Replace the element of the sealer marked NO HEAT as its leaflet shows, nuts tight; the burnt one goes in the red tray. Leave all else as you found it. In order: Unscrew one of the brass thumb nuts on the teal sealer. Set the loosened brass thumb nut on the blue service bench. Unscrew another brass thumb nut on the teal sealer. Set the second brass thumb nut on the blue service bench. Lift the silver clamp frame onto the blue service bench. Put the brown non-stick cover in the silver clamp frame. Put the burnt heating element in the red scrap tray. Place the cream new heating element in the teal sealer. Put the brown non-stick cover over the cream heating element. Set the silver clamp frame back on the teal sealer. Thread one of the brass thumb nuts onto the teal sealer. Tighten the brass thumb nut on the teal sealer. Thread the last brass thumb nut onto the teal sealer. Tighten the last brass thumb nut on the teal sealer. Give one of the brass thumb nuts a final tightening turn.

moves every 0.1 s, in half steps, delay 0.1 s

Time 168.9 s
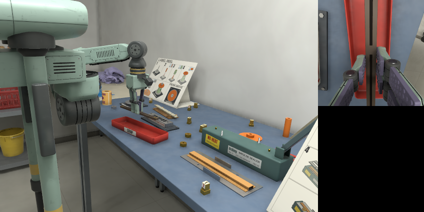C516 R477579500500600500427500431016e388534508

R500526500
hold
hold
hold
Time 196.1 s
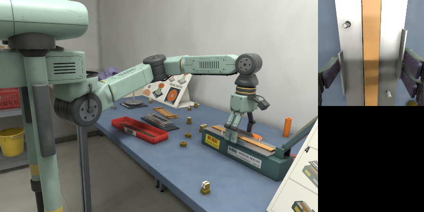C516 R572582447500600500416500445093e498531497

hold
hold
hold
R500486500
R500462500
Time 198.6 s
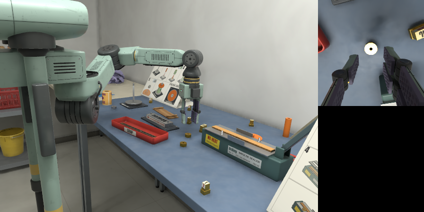C516 R533583488500600500591500540038e448524519

R500502500500498500500
hold
hold
R500518500500500500497
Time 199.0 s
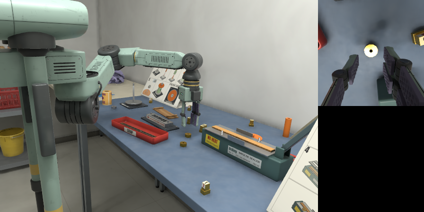C516 R533584488500600500590500543038e448524519

R500536500
R500540500
R500536500
R498530499
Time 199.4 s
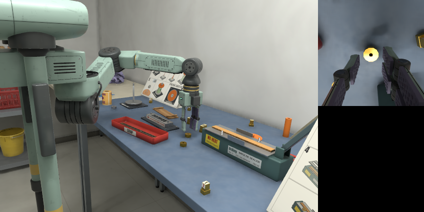C516 R533591488500600500590500543035e448527520

R500522500
R500514500
hold
hold
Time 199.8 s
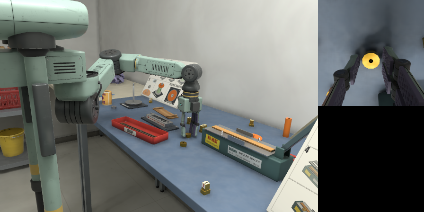C516 R533595488500600500590500543035e448528520

R499498502500500500481
R499500502
hold
hold
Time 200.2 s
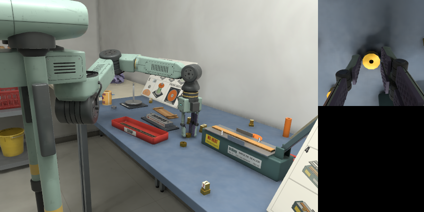C516 R533595488500600500590500543025e448528520

hold
hold
hold
hold
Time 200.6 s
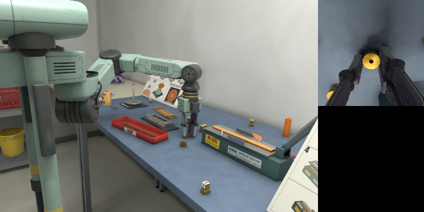C516 R533595488500600500590500543024e448528520

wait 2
R500474500
R500444500
R500420500e498470489
R502408497e501466487
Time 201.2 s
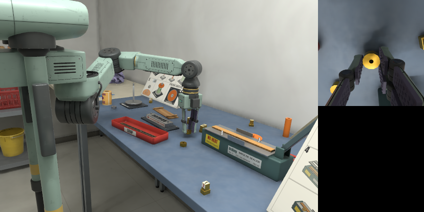C516 R533587488500600500590500543024e447524519

R512404484e519478488
R526414467502498501500e544490490
R544448442e566488482
R558478423500498500500e582482471
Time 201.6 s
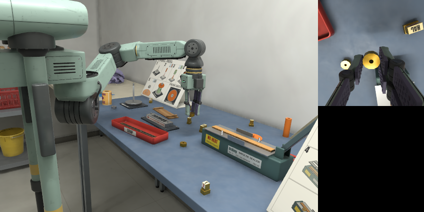C516 R537568483500600500590500543024e456520516

R566494411e588484466
R566500411e588488461
R562502416500498500500e581492459
R556504422e574496457
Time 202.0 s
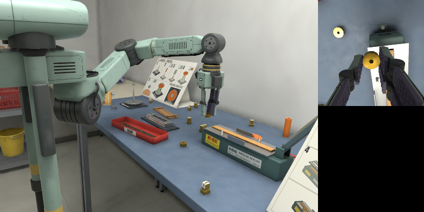C516 R551567465499600500590500544024e475517507

R541516443499498497500
R521528471
R508522491
R503508499
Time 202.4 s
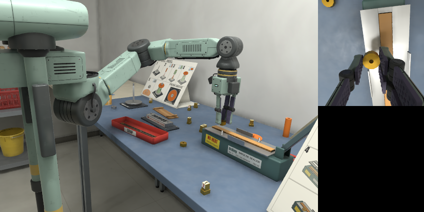C516 R558571454500600500589500545024e483518503

R500500500
hold
R500502500
R500508500
R500516500
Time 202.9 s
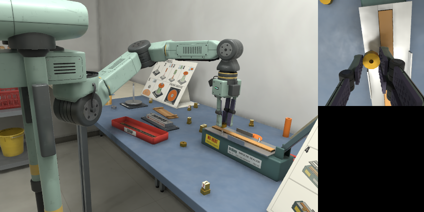C516 R558571454500600500589500545024e483518503

R499518502
R499516502
hold
hold
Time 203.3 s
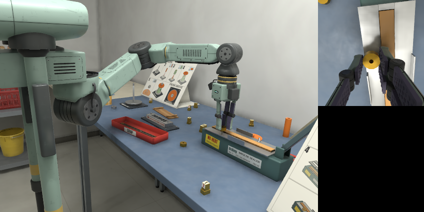C516 R558575454500600500589500545024e483519504

hold
R500504500
R500510500
R500512500
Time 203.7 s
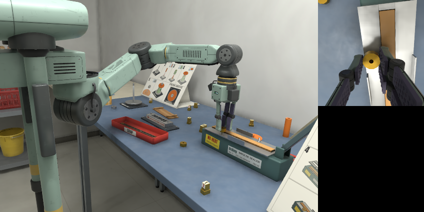C516 R558576454500600500589500545024e483520504

R500510500500508500500
R500506500500548500500
R500504500500590500500
R500504500500608500500
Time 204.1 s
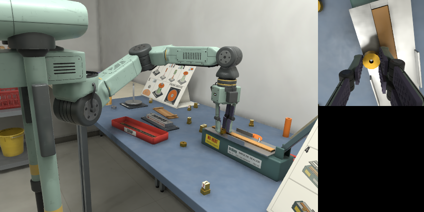C516 R558577454500600500599500513024e484523505

R500504500500614500500
R500504500500616500500e512538507
R501504498500616500500
R501504498500614500500
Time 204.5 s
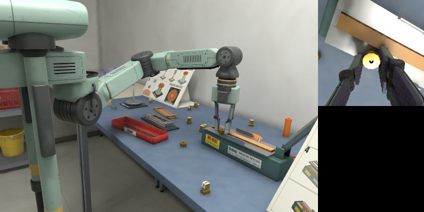C516 R558577454500600500575500434024e486530507

R501504498500614500500
R501504498500614500500e504508500
R501504498500616500500e500500500
R501504498500616500500
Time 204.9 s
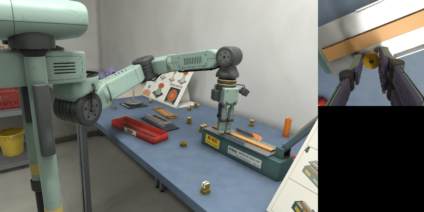C516 R558577455500600500499500400024e486532507

R501504498500614500500e503502499
R499504497500616500500e497494501
R499504497500616500500
R499504497500612500500e503506499
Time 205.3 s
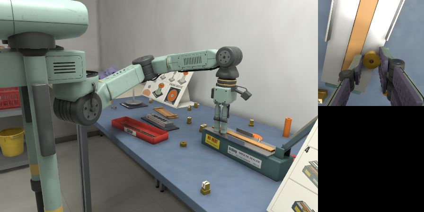C516 R558577455500600500423500436024e487533507

R499504497500612500500e502494497
R499504497500616500500
R499504497500614500500e506508499
R499504497500616500500e498492499
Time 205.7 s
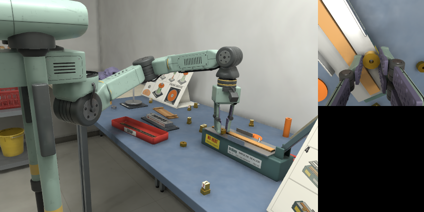C516 R558577455500600500403500525024e487534507

R499504497500612500500
R499504497500616500500e500502500
R498504499500614500500e498492499
R498504499500614500500
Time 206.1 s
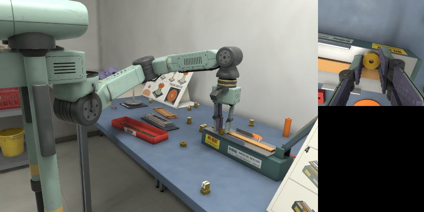C516 R558577454500600500446500584024e487532507

R498504499502614501500
R498504499502614501500
R498504499500608500500
R498504499500568500500
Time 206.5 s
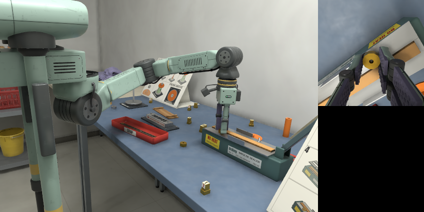C516 R558577454501600500532500595024e488537507

hold
hold
hold
R500504500502500501510
R500504500502500501509
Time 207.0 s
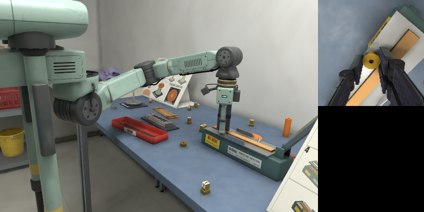C516 R558577454501600500536500593024e488537507

hold
hold
hold
hold
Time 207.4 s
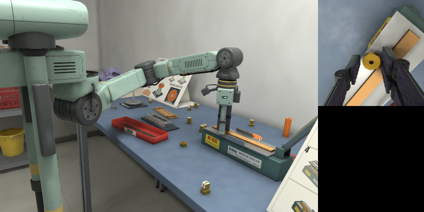C516 R558577454500600501536499593033e488537507

R500500500500476500500
R500500500500430500500
R500500500498396499500
R500500500498388499500
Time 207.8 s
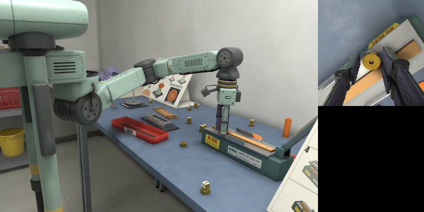C516 R558577454500600500492500600033e488535507

R499500502500386500500
R500498500500384500500
R500498500500384500500
R500500500500388500500
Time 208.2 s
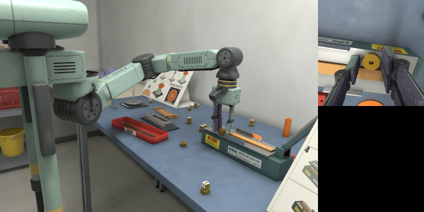C516 R558577454500600501419500558033e486529506

R500500500498388499500
R500500500498388499500e488464493
R498500499500386500500e495486497
R500498500500384500500
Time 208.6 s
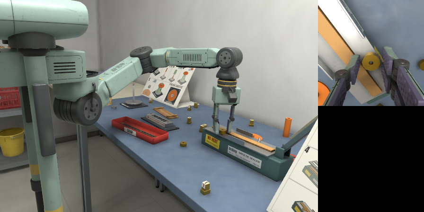C516 R558577454500600500403500478033e484524505

R500500500500384500500e498494499
R499500502500386500500e501506503
R500500500500386500500
R500500500500384500500e502506501
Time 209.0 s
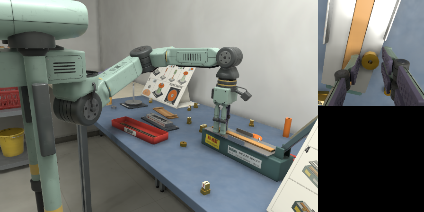C516 R558577454500600500454500411033e484523505

R500498500500388500500
R500500500500386500500e502506501
R502500501500386500500e502506501
R500500500500388500500
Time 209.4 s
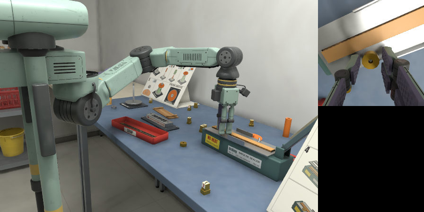C516 R558577454500600500537500407033e484524505

R500500500500386500500e500500500
R500500500501388498500
R500502500500386500500e501506503
R500500500500386500500e501506503
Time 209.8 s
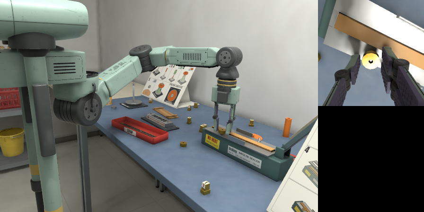C516 R558577454500600500598500478033e484523505

R500500500500386500500
R500498500500388500500e494472491
R500498500500410500483e498488496
R500500500500454500500
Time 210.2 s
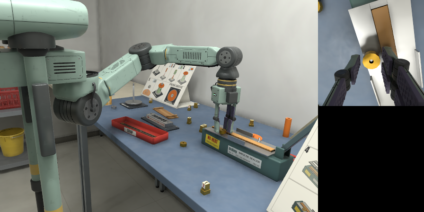C516 R558577454500600500590500544033e483520504

R502502501500486500500
R500500500500496500500
R500500500500524500500
R500500500500572500500
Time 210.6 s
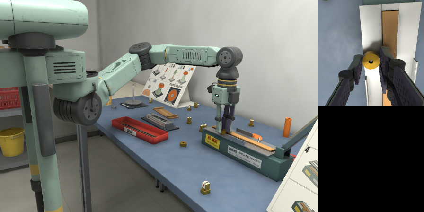C516 R558577454500600500590500544025e483520504

R500500500500606500500
R500500500500614500500e511538509
R500500500500616500500
R500500500500616500500
